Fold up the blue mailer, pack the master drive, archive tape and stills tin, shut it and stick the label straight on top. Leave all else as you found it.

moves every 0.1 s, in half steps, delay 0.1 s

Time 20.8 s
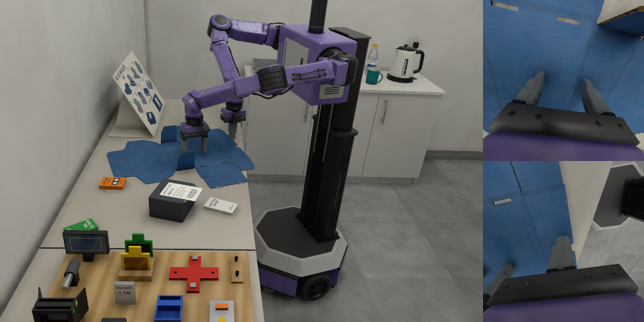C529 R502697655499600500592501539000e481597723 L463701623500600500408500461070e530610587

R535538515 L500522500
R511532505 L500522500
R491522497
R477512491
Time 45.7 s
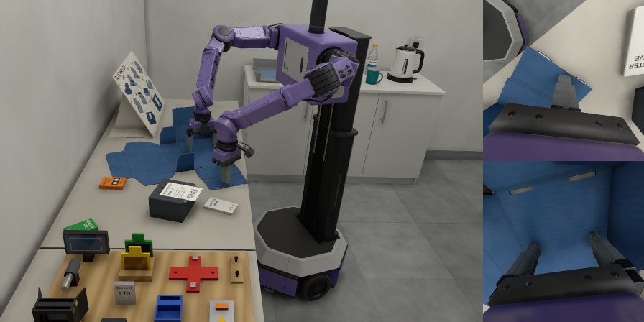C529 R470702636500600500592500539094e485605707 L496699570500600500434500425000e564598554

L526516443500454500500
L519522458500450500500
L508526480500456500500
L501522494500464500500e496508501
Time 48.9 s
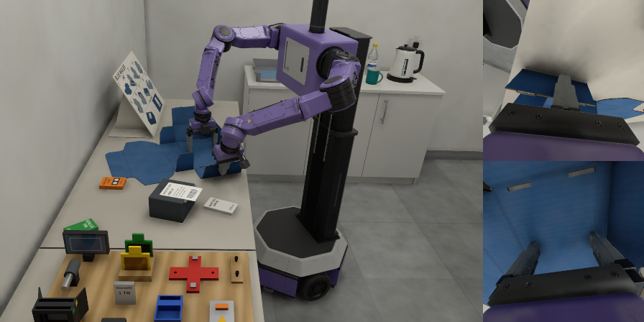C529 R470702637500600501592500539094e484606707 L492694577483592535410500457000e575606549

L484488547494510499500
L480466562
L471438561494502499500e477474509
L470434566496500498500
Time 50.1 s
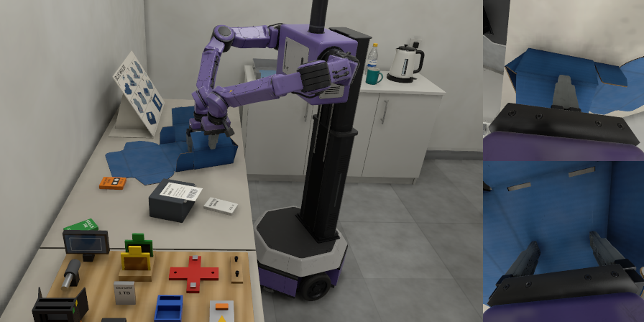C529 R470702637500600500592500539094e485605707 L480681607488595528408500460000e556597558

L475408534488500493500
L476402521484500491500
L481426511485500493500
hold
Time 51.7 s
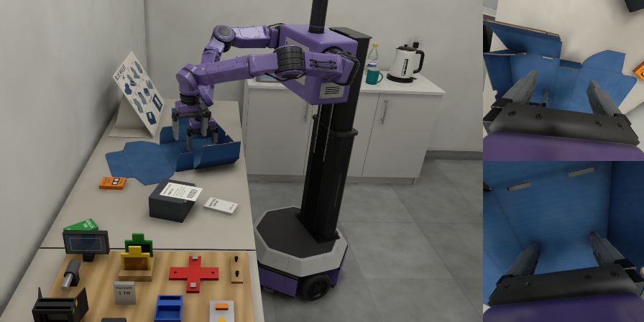C529 R470702637500600500592500539094e485605707 L460673593500600501408501460094e538594575

L484622484e479572515
L497608495
L508582502
L517554508
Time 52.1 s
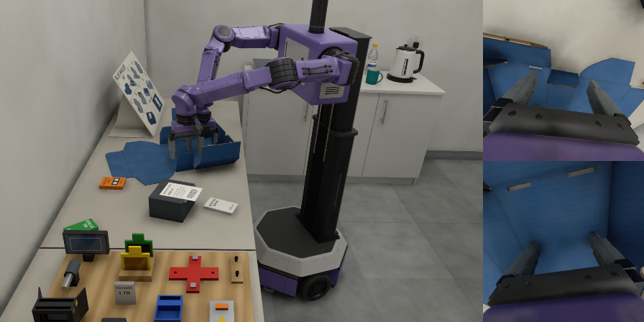C529 R470702637500600500592500539094e485606707 L459689592500600500408500460094e535603578

L521522510
L521498510
L523478509
L527470511
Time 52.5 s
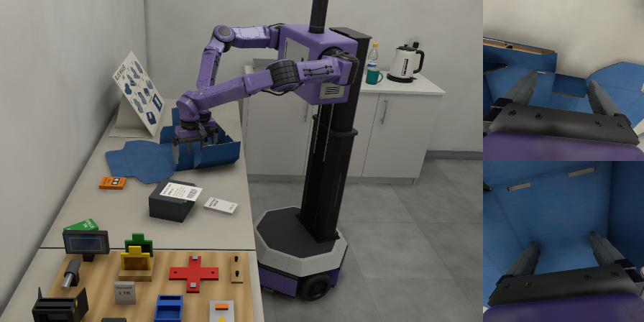C529 R470702637500600500592500539094e485606707 L462691593499600500408499460094e537602575

L535466515503500493500
L541464518505502487500
L549466522508502480500
L555470523510502476500
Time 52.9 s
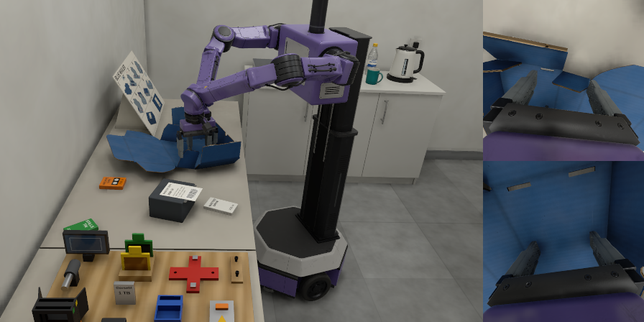C529 R470702637500600500592500540094e485606707 L468684595502600501408502461094e540597573

L559476525512500472500e510488490
L561484526512500472500e512492489
L561494526510500476500e511498488
L557506524
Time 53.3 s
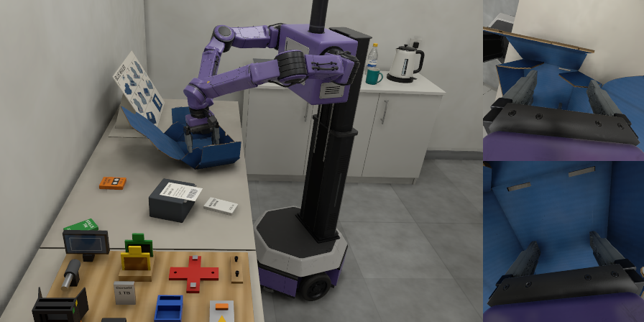C529 R470702637500600500592500540094e485606707 L476680599513599506409515461094e542594571

L551516521503500493500
L541526518498500504500
L527530515493500515500
L515532511492500520500
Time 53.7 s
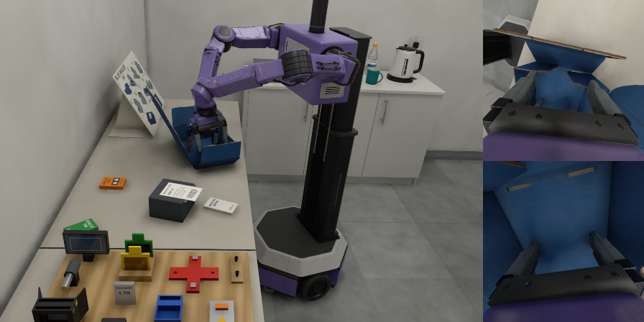C529 R470702637500600500592500540094e485606707 L483681602511599505409512461094e545592568

L505530511492500520500
L500528510492502517500
hold
hold
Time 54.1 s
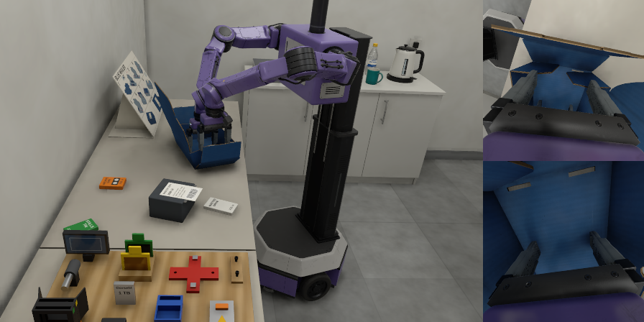C529 R470702637500600500592500540094e485606707 L484683604500600500408500460094e547590567

hold
L499518498501500497500
hold
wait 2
L499522506502498496460
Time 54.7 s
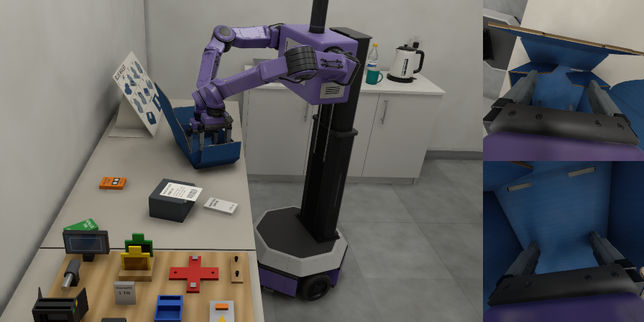C529 R470702637500600500592500540094e485606707 L483683604498600499408498461094e547589567

L499526513502496496460
R499520498 L500532517502496496460
R499514498500504500500 L496528515
R499498498500518500500 L498526511
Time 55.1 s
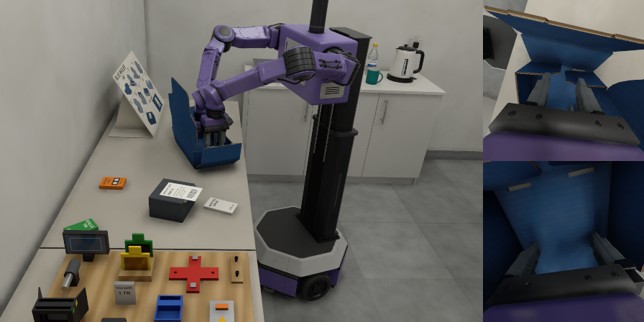C529 R470702637500600500592500540094e485606707 L483685606499600500409499460048e546590568

R499478498500532500500 L500526507
R499450498500546500500
R496420501500552500500
R497402507500556500500e502424521
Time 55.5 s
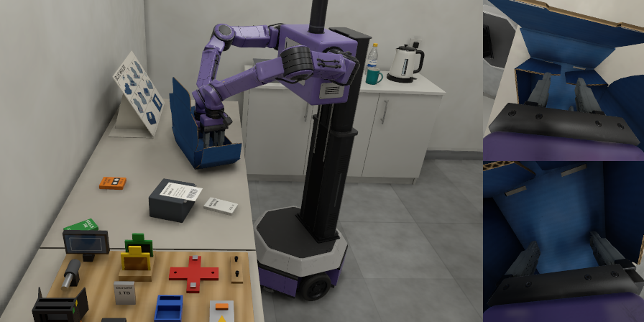C529 R470699637500600500597500525094e485600708 L482685607499600500409499459047e545590569

R497396509500556500500e504422527
R497396517502556499500e505424533
R493400525502554499500
R489408534502554499500
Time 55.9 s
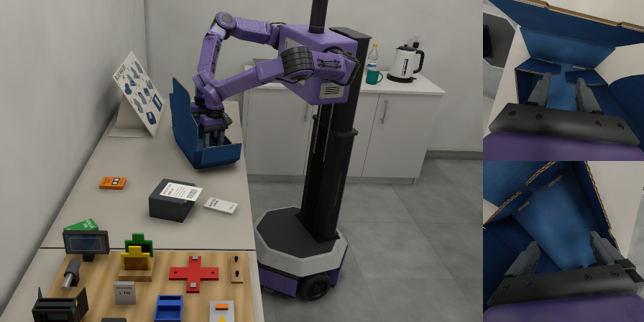C529 R470683638499600500600501496094e485588712 L482686607499600500409499459047e545590569

R484420540502552499500
R487444533501538497500
hold
hold
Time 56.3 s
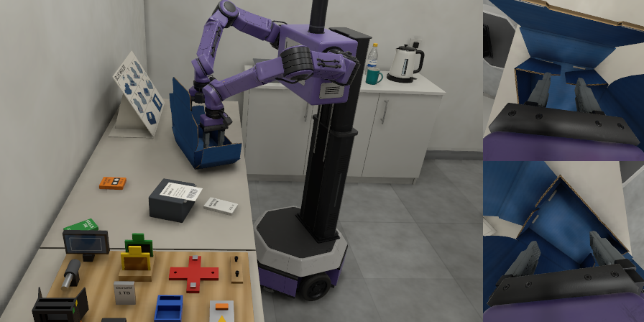C529 R468671644500600500596500472094e487580717 L482686607499600500409499459047e545590569

hold
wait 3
R496502498
R493504497
hold
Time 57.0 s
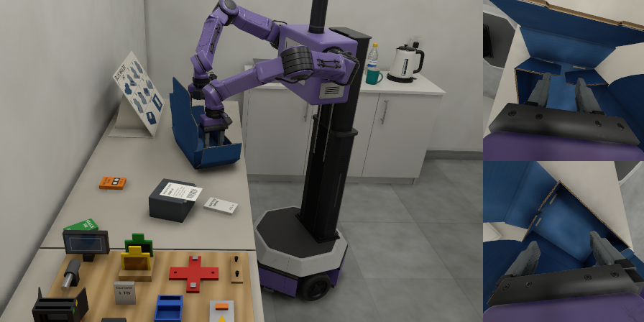C529 R468670645500600500595500470094e487580718 L482686607499600500409499459047e545590569

hold
hold
hold
R487494521500516500500 L504522499501500497505
R477486545500530500500 L504520499
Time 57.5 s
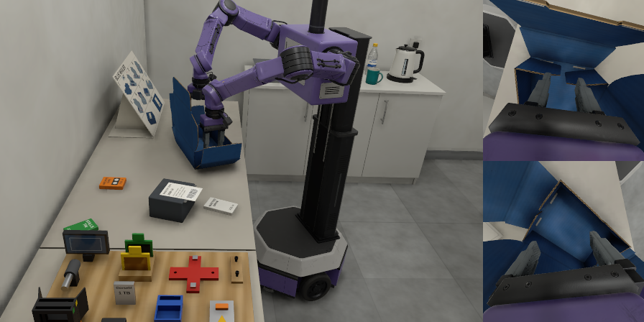C529 R468670645500600500595500470094e487580717 L482686607499600500409499459047e545590569

R466478567500544500500e502470557
R462478575500550500500e503470561
R458484580500554500500e502474564
R457490583500554500500e504478563 Le499514496
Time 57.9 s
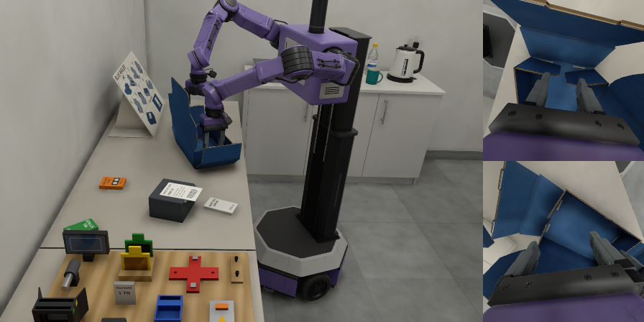C529 R464668653500600500588500453094e487576724 L482685607499600500409499459051e545590569

R455496587502554499500e506480562
R455500589502554499500e506484559
R455500589502554499500e507486556
R455500587502554499500e508488555
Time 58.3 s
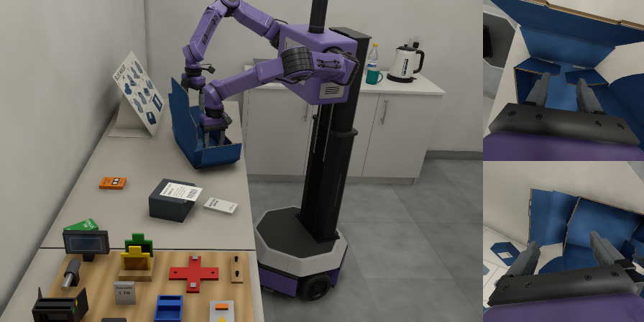C529 R457666667500600500569500428094e488572736 L482685607499600500409499460051e545591568

R457502585502554499500e511488551
R457502583499552498500e509494552
R456512588488540493500e506512576
R456520591478524489500e502536603
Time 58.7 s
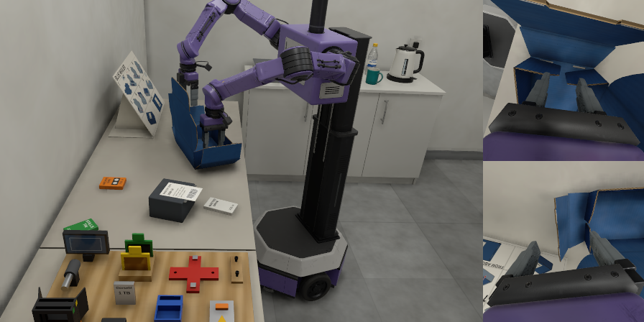C529 R452666679501600500549499413094e489571742 L482685607499600500409499460051e545591568

R462540582471510486500e497558606
R470560562468502485500
R484586530471500486500
R497606499472500488500
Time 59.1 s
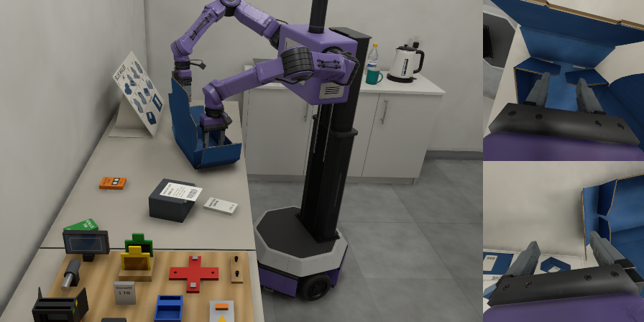C529 R445672692507599484540483410094e489580758 L482685607499600499409499460051e545591568

R510614472475500488500
R519608450476500490500 L505522497
R526568436476500490500e480562489
R531526425476502490500
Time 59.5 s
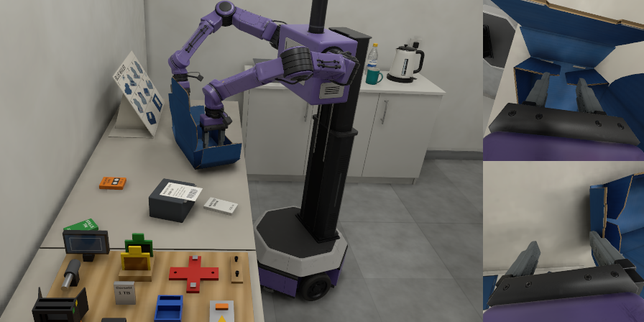C529 R446686690513595473539470413093e486589758 L482685607499600500409499460051e545591568

R534498419476500490500
R533490421476500490500
R531492425476500490500 L501518497
R530500426476500490500
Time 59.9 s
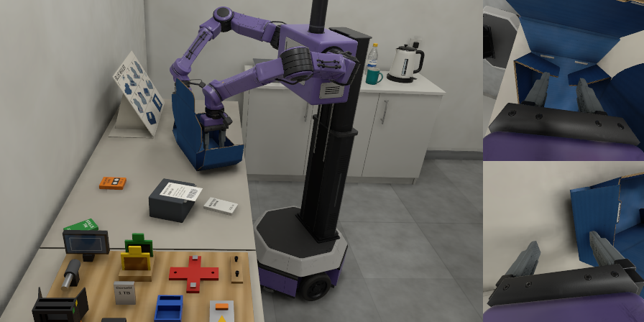C529 R451689680517591461536457417094e484595757 L483686607500600500409500460051e545591568

R533496421478500489500
R534490419480500489500
R526488436
R515492458
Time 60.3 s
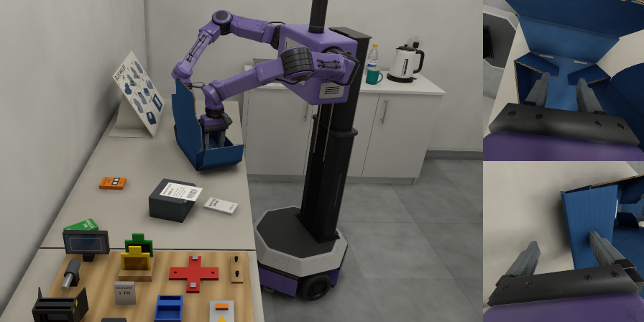C529 R457687667522583449533444424094e483598755 L483686607499600500409499460051e545591568

R505498479497500499500
hold
hold
hold
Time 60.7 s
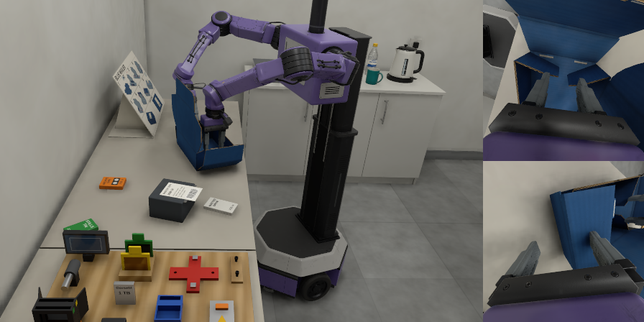C529 R458686664523582447533442425094e482599754 L483686607499600500409499460051e545591568

hold
Re501514509
Re501524512
R500502493503500501462
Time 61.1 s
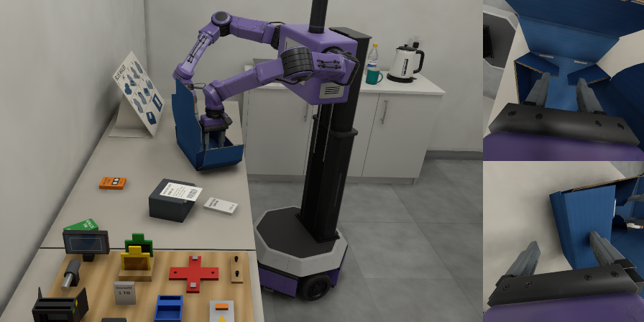C529 R458686664523582447533442425094e483600755 L483686607499600500409499460051e545591568

R513494459507498503500 L503514498
R527488423513498505500 L503512498
R531494418524498510500
R525506434535498515500e491446392
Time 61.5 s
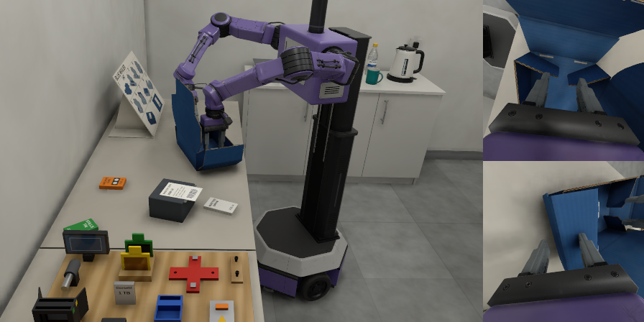C529 R461685656522585451535447423056e481598748 L483686607499600500409499459052e545591568

R513518462542500519500e500444393
R506524481545500520500
R502528492549500522500
R499530498549500522500
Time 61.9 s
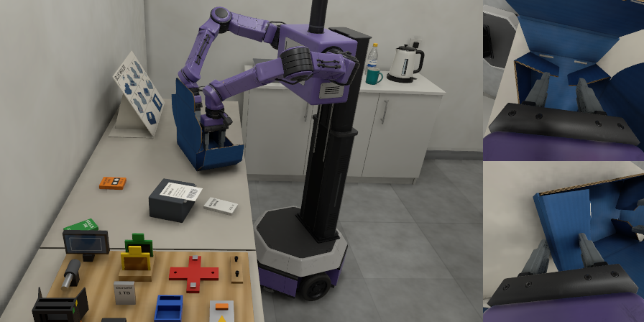C529 R463687652515594468538465415056e481592737 L483686607499600500409499460052e545591568

R492530503550500524500
R486528507550500524500
R476524511546500529500
R470520516543500534500
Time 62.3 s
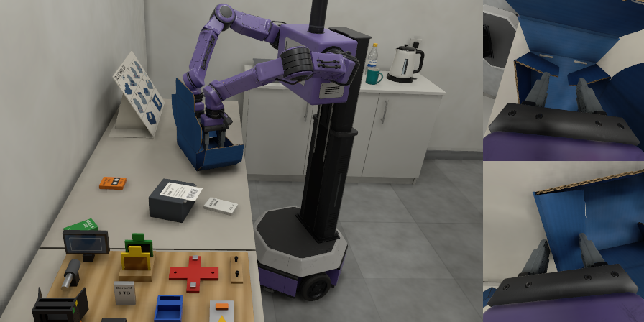C529 R462691652502600496541496409056e485585716 L483686607499600500409499459052e545591568

R466518518531498542500e538478421
R464516518521496549500e540472431
R464512515506494552500e540466446
R467510508495492552500e546460447
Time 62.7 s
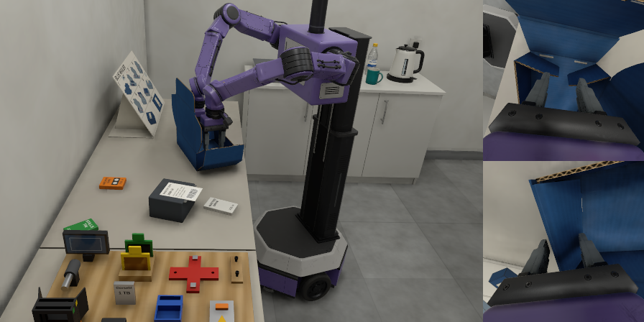C529 R457694655479597510540517410056e491581705 L483686607499600500409499460052e545591568

R470508501485490552500e549462447
R473508496477490547500e547468451
R484508494471490542500e530480470
R494508492466492535500e509492492
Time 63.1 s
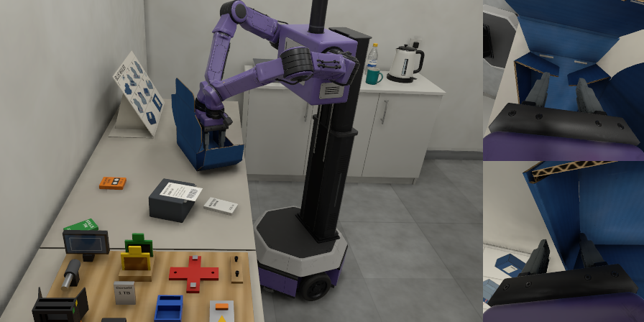C529 R452695655454589499540519410056e497576698 L483686607499600500409499460052e545591568

R502508492471494522500e498500504
R503506493480496514500
hold
hold
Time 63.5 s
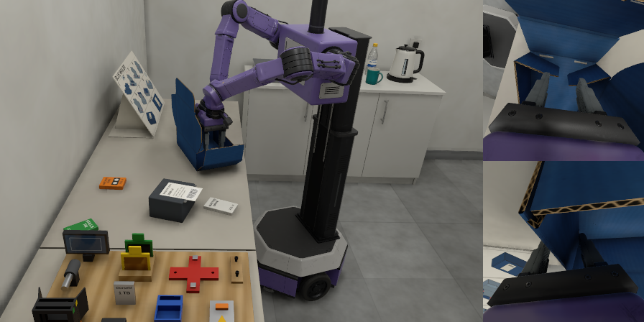C529 R453696654446583487540512409056e497576698 L483686607499600500409499460052e546591568

hold
R499502498
R499502498502500499468
R502504496499498498500
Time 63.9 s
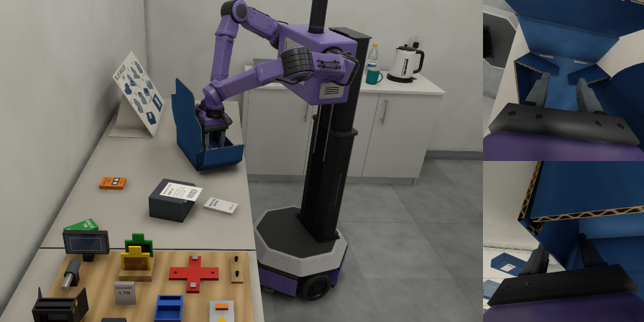C529 R453696654445583486541512409051e497576698 L483686607499600500409499460052e546591568

R503508493497498499500 L502510499
R502506496 L502506496
L502500496
hold
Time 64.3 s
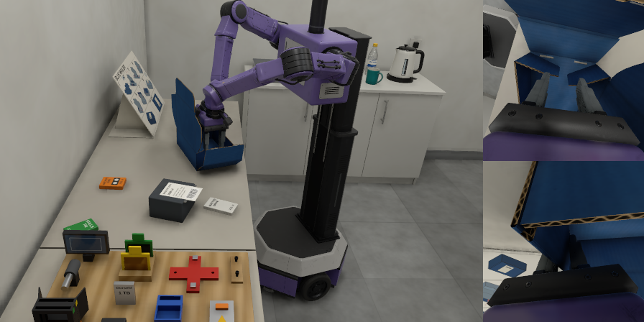C529 R453696653446583485541510410024e496577699 L483686607500600500408500460052e546591568

L501500497
R500502500500500500500
hold
hold
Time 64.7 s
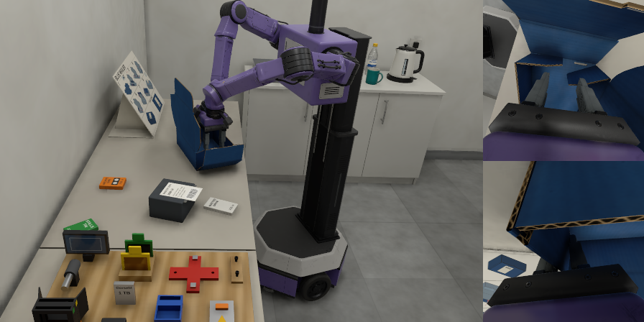C529 R453696653446583485541510410024e496577699 L483685607500600500409500460052e546590568

hold
hold
R500502500500500500490
R498504501500500500490
R500506500500500500490
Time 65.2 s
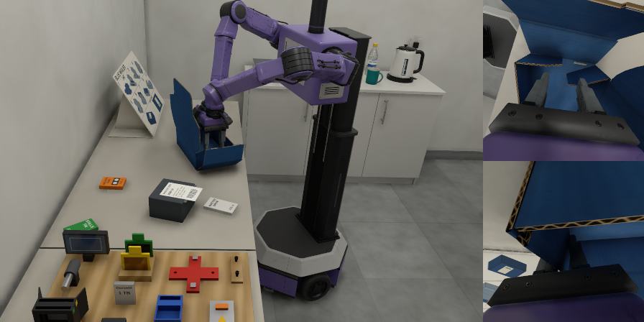C529 R453696653446583484541510409018e496577699 L483685607500600500409500459052e546590568

R500508500503500501491
R500514500
R500520500
R500528500
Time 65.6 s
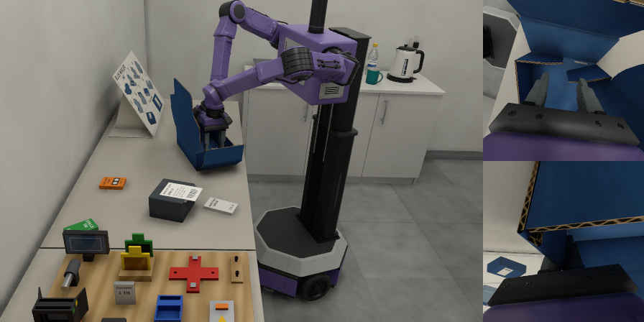C529 R453697653447583483542508409015e495577700 L483685607500600500409500459052e546590568

R500536500
R500542500507502503504 L497498499
R499546498 L494490499
L492472503
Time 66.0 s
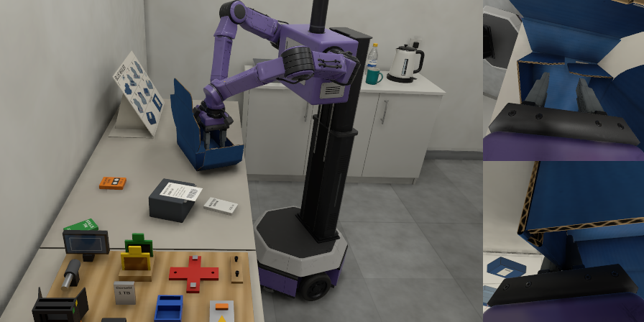C529 R453697653446582482541507409015e494579700 L484685607500600500409500459052e546590568

R499542498 L490456507
R499540498507500503500 L489460505
hold
hold
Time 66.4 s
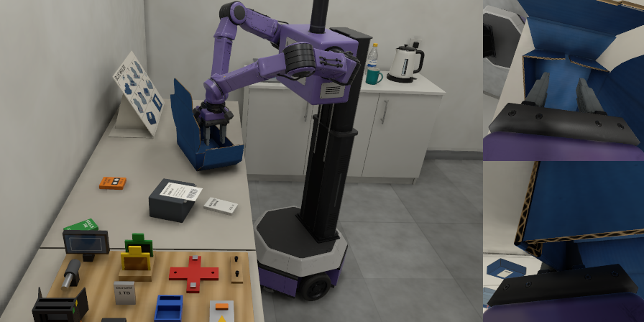C529 R453698653447583482541507409015e494579700 L483679609500600500409500459052e546587569

hold
hold
R499538498 L493504497
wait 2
L491506497
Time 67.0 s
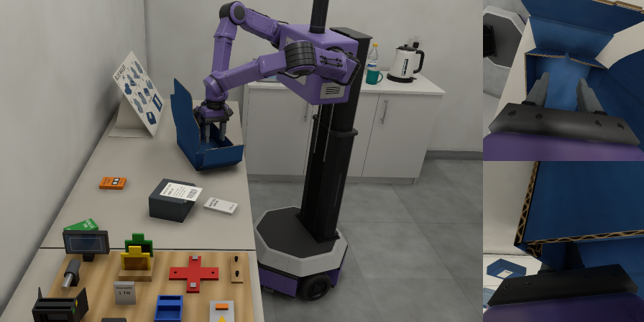C529 R454698653447583482541507409015e494579700 L483678609500600500409500459052e546587569

L489506495
hold
L489506495
hold
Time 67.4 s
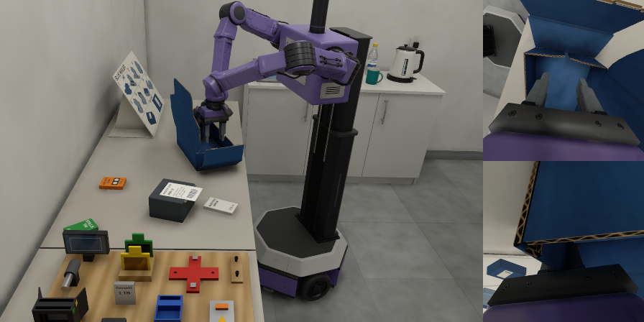C529 R454698653447583482541507409015e494579700 L483678609500600500409500459052e546587569

hold
hold
R499536498507500503510
hold
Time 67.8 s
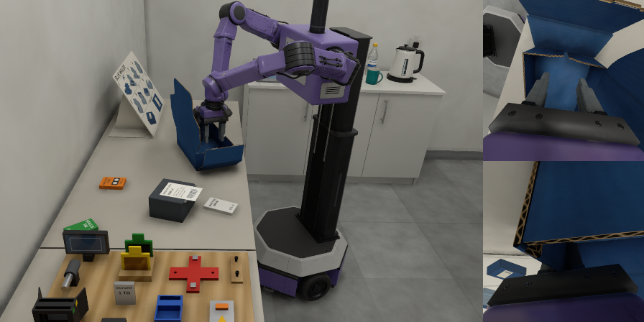C529 R454698653447583482541507409018e494579700 L482678609500600500409500459052e546587569

R497528499
hold
hold
R495522496501502509492
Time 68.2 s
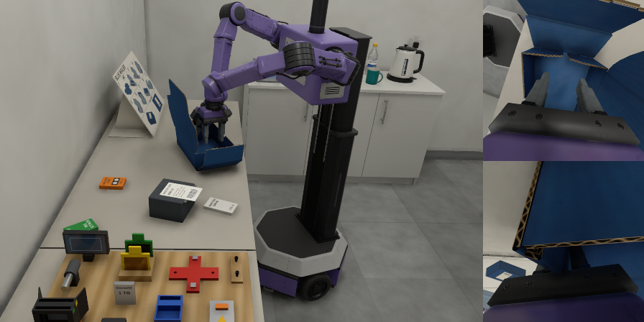C529 R454699654449585484542509410025e495579699 L482679608500600500409500459052e546587569

hold
hold
hold
hold
